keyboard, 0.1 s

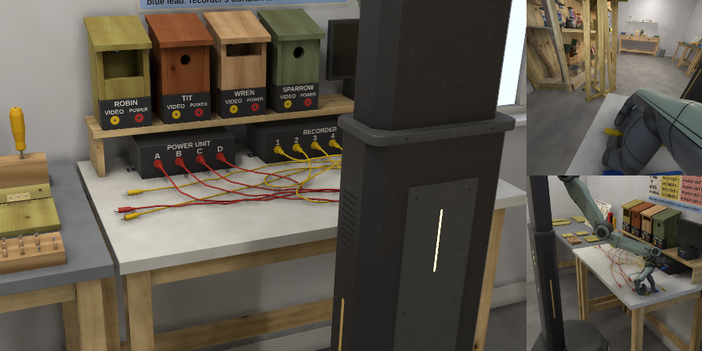R 559 629 1632, 48 86 17, 32 0 -95, 13, tips 22 34 129, 23 79 130, 8 52 90, -13 48 79. Base. Camera 630, 1 36 93, 100 -1 0

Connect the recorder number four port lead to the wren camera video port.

> f2 x5 thumb 0 3 0 index 0 -4 0
